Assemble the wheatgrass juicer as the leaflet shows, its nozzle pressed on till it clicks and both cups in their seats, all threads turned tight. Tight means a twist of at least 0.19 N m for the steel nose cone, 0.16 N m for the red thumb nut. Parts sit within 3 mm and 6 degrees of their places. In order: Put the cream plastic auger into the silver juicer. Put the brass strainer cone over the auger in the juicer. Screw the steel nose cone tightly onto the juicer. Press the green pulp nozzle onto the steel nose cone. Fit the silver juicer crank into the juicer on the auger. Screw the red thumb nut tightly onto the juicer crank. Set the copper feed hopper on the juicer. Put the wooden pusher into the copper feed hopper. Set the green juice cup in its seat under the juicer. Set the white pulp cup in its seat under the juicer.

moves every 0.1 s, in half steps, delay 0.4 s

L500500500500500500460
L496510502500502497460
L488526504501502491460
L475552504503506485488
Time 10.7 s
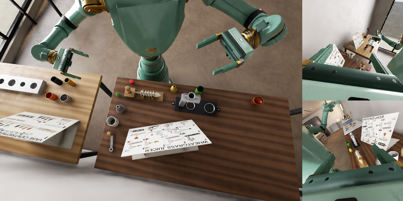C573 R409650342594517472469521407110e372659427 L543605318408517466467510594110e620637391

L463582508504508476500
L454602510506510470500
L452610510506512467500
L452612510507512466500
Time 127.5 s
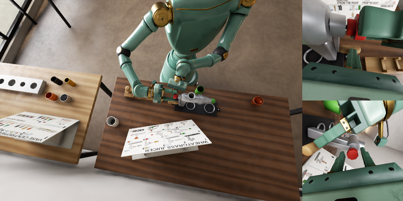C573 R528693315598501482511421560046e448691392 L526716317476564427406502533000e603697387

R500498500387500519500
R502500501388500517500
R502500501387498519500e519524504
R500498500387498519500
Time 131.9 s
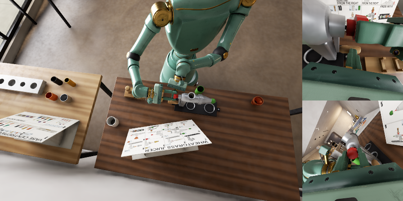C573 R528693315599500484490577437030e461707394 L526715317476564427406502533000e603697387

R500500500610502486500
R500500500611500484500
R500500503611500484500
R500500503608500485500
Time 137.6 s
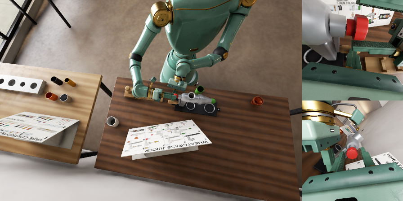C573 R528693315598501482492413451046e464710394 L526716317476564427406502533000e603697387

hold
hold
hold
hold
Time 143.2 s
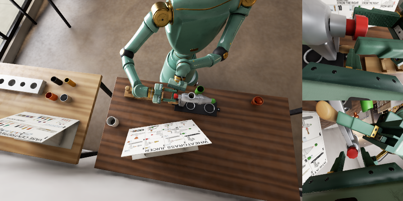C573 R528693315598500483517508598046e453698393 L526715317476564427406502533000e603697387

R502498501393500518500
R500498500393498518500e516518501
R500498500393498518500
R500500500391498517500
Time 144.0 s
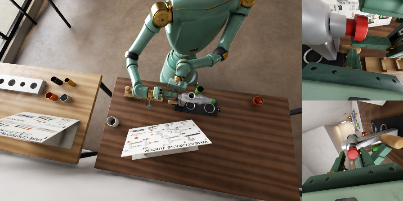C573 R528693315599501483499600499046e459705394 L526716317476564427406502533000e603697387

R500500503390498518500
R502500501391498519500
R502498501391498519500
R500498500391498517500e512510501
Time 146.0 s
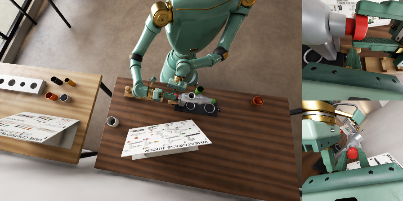C573 R528693315598501482492413451030e465710394 L526716317476564427406502533000e603697387

R500498500545500492500
R500498500589502484500
R500498500607502482500
R499498502609502481500
R499498502609502481500e499500502
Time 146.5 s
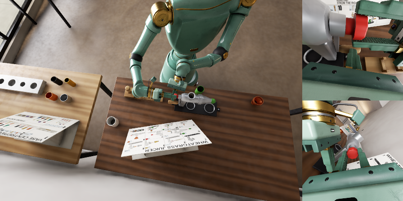C573 R528693315598501482492415448030e465710394 L526716317476564427406502533000e603697387

R500498500609502481500
R502498501609502481500
R502498501609504483500
R502498501609504483500
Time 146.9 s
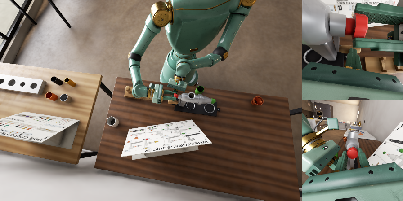C573 R528693315599502483484486402030e463708394 L526716317476564427406502533000e603697387

R500498500607504482500
R500498500609502483500
R500498500609502483500
R500498500609502483500
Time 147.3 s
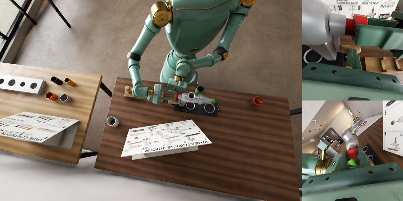C573 R528693315599501484486554417030e462708394 L525715317476564427406502533000e603697387

R500500500609502483500e492494501
R500500500609502483500
R499498502608502485500
R500498503608502485500
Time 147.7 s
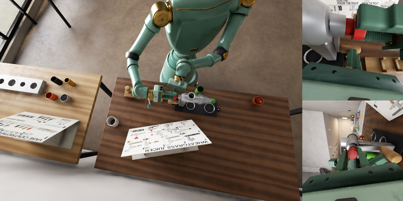C573 R528693315599500484496598481030e460705394 L526715317476564427406502533000e603697387

R499498502609502483500
R500498500610502482500
R500498500607502482500
R500498503607502482500e488484499
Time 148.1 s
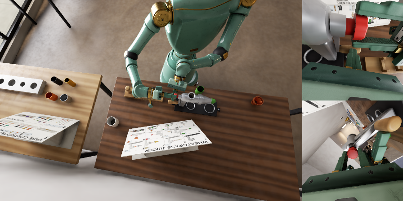C573 R528693315599500483509582556030e457703394 L526715317476564427406502533000e603697387

R499498502609502483500
R499498502609502483500
R500500500610502482500
R500500500609502481500
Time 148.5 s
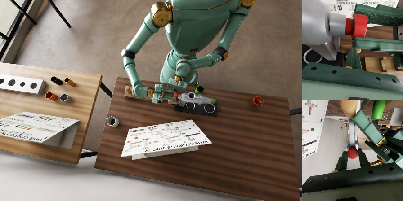C573 R528693315598500483517516597030e454700393 L526715317476564427406502533000e603697387

R500498500604502484500
R499498502578500489500
R499498502553500493500
R499500502541502494500e497496500
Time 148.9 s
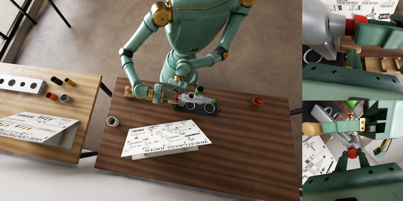C573 R528693315598500482514440579030e451695393 L525715317476564427406502533000e603697387

R500498503535502495500
R500498500535500495500
R500498500535500495500
R500498503521500498500
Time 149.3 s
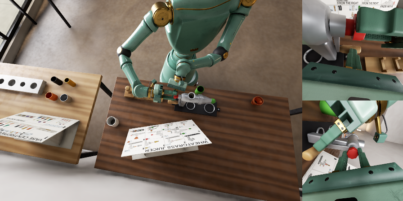C573 R528693315598501482507408538030e449691392 L525715317476564427406502533000e603697387

R500498503507500500500
hold
hold
R500498503500500500516
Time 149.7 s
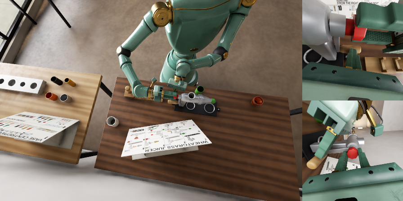C573 R528693315598500482503401514030e448690392 L525715317476564427406502533000e603697387

hold
hold
R500500500
R500500500477500506500
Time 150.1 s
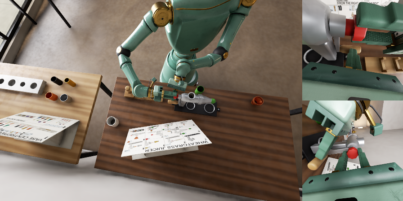C573 R528693315598500482503401513031e448690392 L526715317476564427406502533000e603697387

R500498500433500512500
R500498500402500515500
R500500500393498518500
R500500500391498519500e517530504
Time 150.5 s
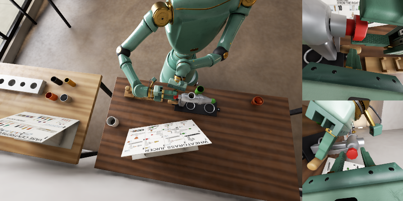C573 R528693315598501482504402519046e448690392 L526716317476564427406502533000e603697387

R500498500390498518500
R502500501391500517500
R502498501391500517500
R502498501393498518500
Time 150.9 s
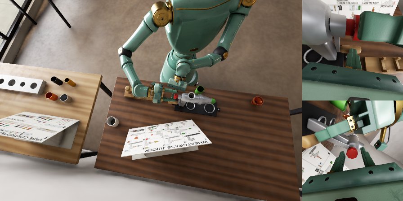C573 R528692315598501482514434574046e450693393 L526716317476564427406502533000e603697387

R500498500393498518500
R500500500393498518500
R500500500391500517500e518520503
R502500501391498517500
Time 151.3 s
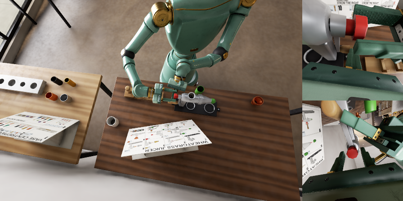C573 R528692315598500482518508598046e453699394 L526716317476564427406502533000e603697387

R500498500393498518500
R500498500391500519500
R499498502391500517500e515514503
R500500503391498517500
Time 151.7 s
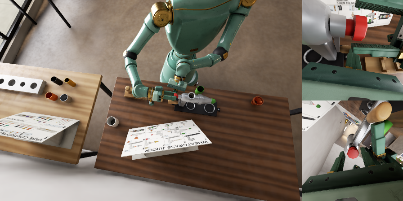C573 R528693315599500483509583555046e457703394 L526715317476564427406502533000e603697387

R502500501390498518500
R500500500391498519500
R500498500391498517500e513512499
R500498500391498517500
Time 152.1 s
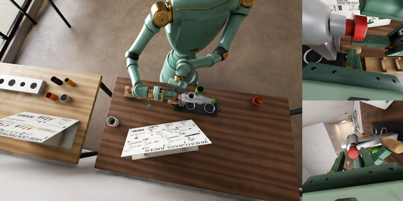C573 R528692315599500483498599489046e459705394 L525715317476564427406502533000e603697387

R502498501393498518500
R500498500393500518500
R500500500391498517500
R502500501390498518500e512510501
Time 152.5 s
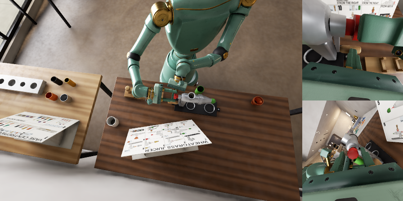C573 R528693315599501483485552416046e462708394 L526716317476564427406502533000e603697387

R502498501390498518500
R502498501393498518500
R499500502393498518500
R499500502415498514500
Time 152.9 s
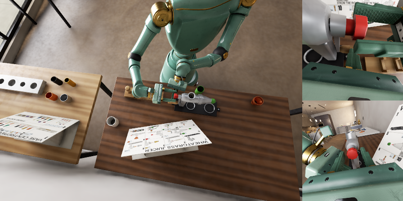C573 R528693315599501483483485403046e463708394 L526716317476564427406502533000e603697387

R500498500457500506500
R500498500489500502500
hold
R500500503500500500460
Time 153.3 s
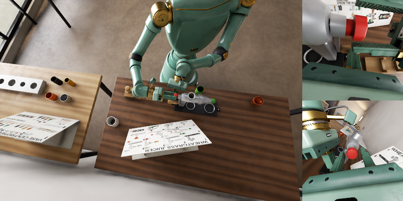C573 R528693315598501482491419442046e464710394 L526715317476564427406502533000e603697387

R502498501500500500460
R500498500500500500460
R500498500
hold
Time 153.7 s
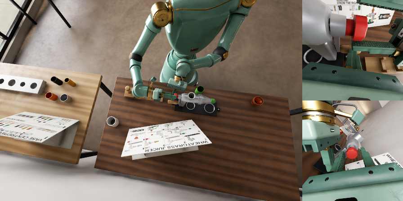C573 R528693315598501482492413451041e464710394 L526716317476564427406502533000e603697387

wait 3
R500498500542500493500e504502501
R500498500582502487500
R500498500599502484500
R500498500599502484500
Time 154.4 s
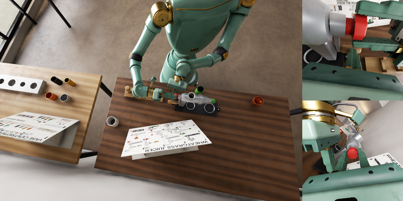C573 R528693315598501482492413451030e464710394 L526715317476564427406502533000e603697387

R500498500600502482500
R500498500600504482500
R500498500600504482500
R500498500602502483500e499500502
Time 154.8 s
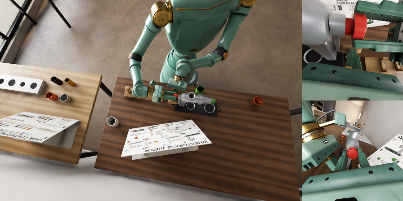C573 R528693315599502483486454413030e464709394 L525715317476564427406502533000e603697387

R500498500602502483500
R500498500599504484500
R500498500601504485500
R500498500601504485500
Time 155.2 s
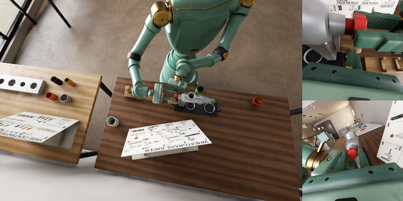C573 R528693315599501484484535408030e462708394 L525715317476564427406502533000e603697387

R500498500602504483500
R499498502601502485500
R499498502601502485500
R499498502601502485500
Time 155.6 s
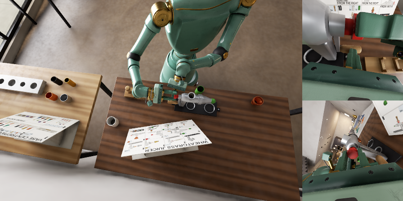C573 R528693315599501484492589455030e461707394 L525715317476564427406502533000e603697387

R499498502601502485500
R499498502598502485500e491492499
R499498502580500487500
R499496502561500489500
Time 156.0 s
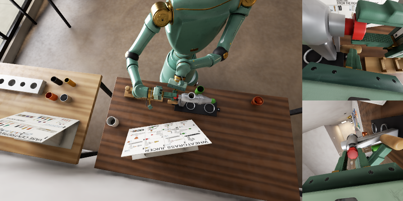C573 R528693315599500483504596526030e458704394 L525715317476564427406502533000e603697387

R499496502552500492500
R500496503549500493500
R500496503550502491500
R499498502548502490500
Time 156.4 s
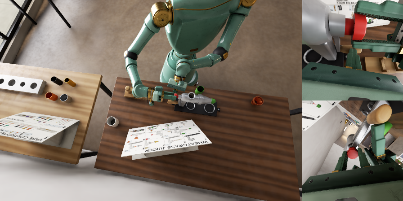C573 R528693315599500483512568572030e457703394 L526715317476564427406502533000e603697387

R499498502548500490500
R500496500547500492500
R500496500549500493500
R499496502550502491500
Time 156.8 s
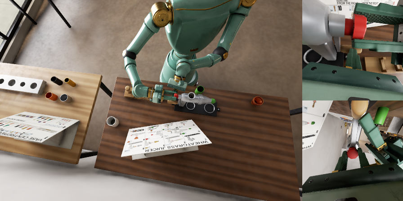C573 R528693315598501482516537592030e455701394 L525715317476564427406502533000e603697387

R499498502550502491500
R499498502547502492500
R499498502536502494500
R499496502525502496500
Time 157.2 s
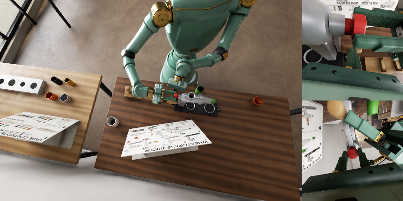C573 R528693315598501483517497598030e453699393 L525715317476564427406502533000e603697387

R500498500497500500500 L500498500
hold
L499498502
hold
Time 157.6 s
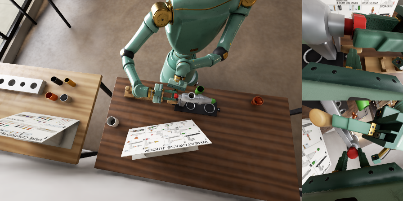C573 R528693315598501483517473595030e452698393 L525715317475564427406502533000e603697387

hold
R502500501500500500516
hold
hold
hold
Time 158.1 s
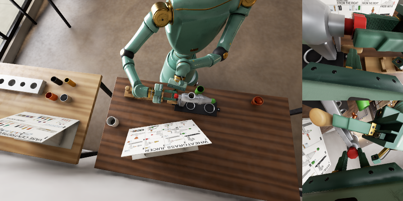C573 R528693315599501483517475595030e452697393 L525715317476564427406502533000e603697387

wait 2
R499498502494500501500
R499498502459500506500
R500500500420500513500
R502500501399500515500
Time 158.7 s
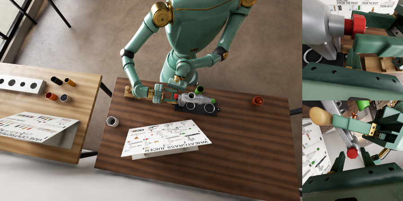C573 R528693315599501483517475595046e452697393 L525715317476564427406502533000e603697387

R500500500394498516500
R500498500393498518500e518520503
R500498500394500519500
R502500501395500517500
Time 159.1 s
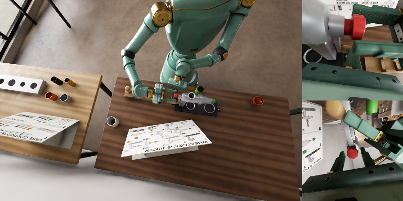C573 R528693315598501483517514598046e453699393 L525715317476564427406502533000e603697387

R502498501394498516500
R500498500394498516500
R500500500394500519500
R500500500395500517500e515516503
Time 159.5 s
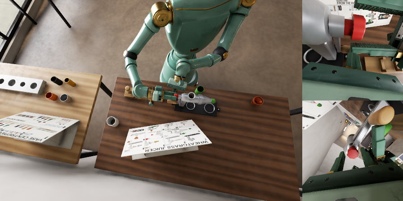C573 R528693315598501482510580560046e457703394 L525715317476564427406502533000e603697387

R502498501398498517500
R502500501432498511500
hold
hold
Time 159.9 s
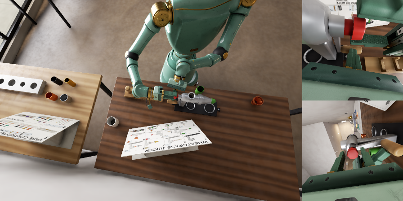C573 R528693315598501482495597477046e460706394 L525715317476564427406502533000e603697387

R499498502500500500500
hold
L500498503
R486500502 L505488513
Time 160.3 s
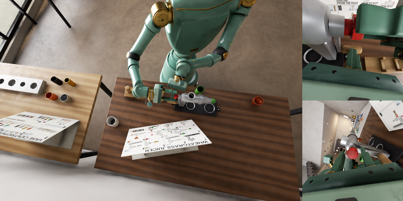C573 R528693315598501483490586449046e461707394 L525715317476564427406502533000e603697387

R468500507499500502500 L512476525
R441500522493502510500 L527464541500498500500
R420502537485504519500 L548456550500494500500
R409506554474508531500e438462571 L577466539502486501500
R408508565466508542500e438458589 L603486516503478500500
R410508569461508549500e444456598 L622500500503474500500
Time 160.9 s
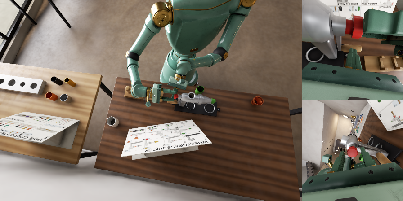C573 R525693315598501483490585449046e459706395 L526713320475564427406502533000e604698387

R410508569460508550534e461464602 L630506495503472500540
R408508570460508550500e480476606 L634508493503470500540
R408508570460510550500 L631508494504470498540
R409508568460510550500 L631508494504470498540
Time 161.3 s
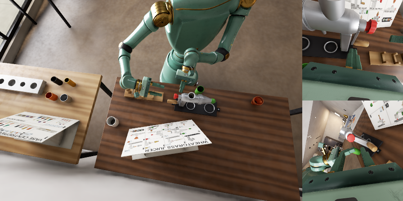C573 R507694326595518476470571437046e447699410 L541706327481564426403500525000e611706392

R414506564464508548500 L633508495501470498538
R431504550474506538500 L633508495501470498500
R454502534483504525500 L633508495503470500500e541516526
R477502516491502513500 L631508494503470500500
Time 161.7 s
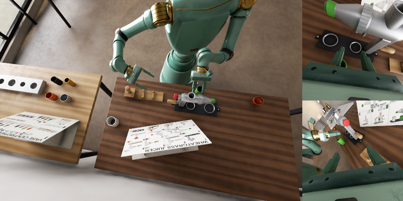C573 R488696340582541460445535424080e442693432 L568708326495566425400500506047e622713397

L633508495504470498500
L633508495504470498500
L632506497503470500500
L632506497503470500500
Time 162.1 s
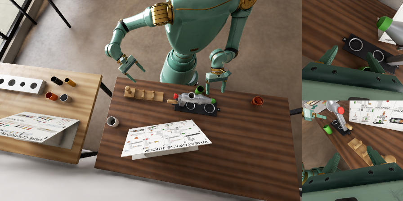C573 R474697351566552446436502423080e446692449 L598709324512567427402499483085e635718404

L629506497503472500500
L626506498503472500500
L620506499503474500500
L593504499501478498500
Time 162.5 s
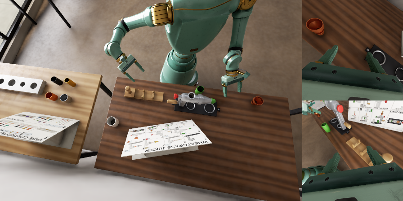C573 R473697351566552446436501423080e446692449 L625711323527569433407500463085e645718407

L563502500501486498500
L532500500500492500500
hold
hold
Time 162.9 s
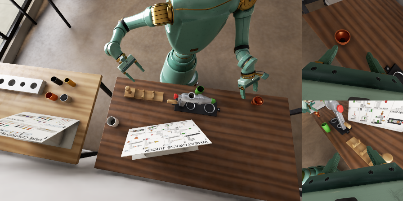C573 R473697351566552446436501423080e446692449 L648713322538571440415501447085e652716409

hold
hold
hold
L497500500
